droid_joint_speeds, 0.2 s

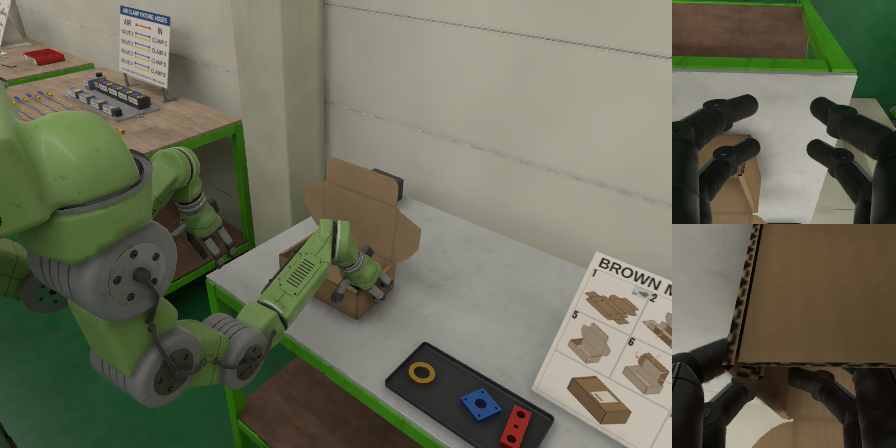R joints -9 5 33 66 16 -84 -58, 669 -138 844, 56 -4 -83, 0 100 -5, 3, tips 18 -12 143, 18 7 141, -18 8 141, -18 -11 143. L joints -9 -36 69 92 53 -142 -27, 435 150 932, 25 0 -97, 0 100 0, 37, tips 18 26 147, 18 -27 147, -18 -26 147, -18 26 146. Torso joints 707. Base. Camera -73 -671 1614, 63 56 -54, 67 -75 0

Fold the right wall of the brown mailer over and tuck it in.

[0.00, 0.04, -0.01, -0.04, 0.00, 0.01, -0.01, 1.00, 0.000, -0.075, 0.035, 0.000, 0.090, 0.045, 0.000, 0.100, 0.060, 0.000, -0.115, 0.070, 0.00, 0.00, 0.00, 0.00, 0.00, 0.00, 0.00, 0.71, 0.000, 0.000, 0.000, 0.000, 0.000, 0.000, 0.000, 0.000, 0.000, 0.000, 0.000, 0.000, 0.000, 0.000, 0.000, 0.00]
